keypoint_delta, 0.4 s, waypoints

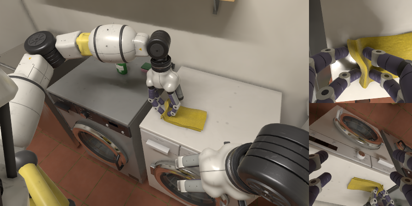R 158 553 220, -1 94 35, -100 0 -3, 149, tips 29 -87 234, 29 87 235, -29 88 235, -29 -88 234. L 35 676 608, 9 99 -5, 87 -10 -49, 31, tips 29 16 234, 29 -40 235, -29 -10 236, -29 33 234. Camera 704, -3 73 69, 100 4 0

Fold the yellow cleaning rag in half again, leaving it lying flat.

R500500500505500501496500500t500500500i500500500m500500500r500500501 L501506500472504515525497485t500476489i500537487m500536479r500465487
